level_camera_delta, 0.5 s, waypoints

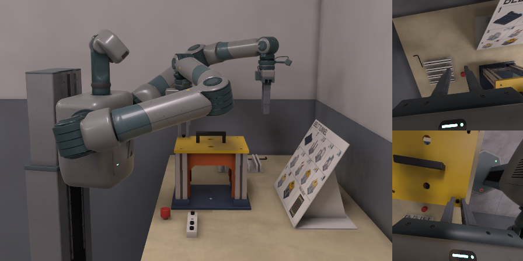R -46 362 1748, 0 100 0, -100 0 1, 20. L 280 303 1923, 0 100 0, -1 0 -100, 42. Base. Camera 580, 0 20 98, 100 0 0

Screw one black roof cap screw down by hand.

R500500500500572500480 L500500500 B500500500
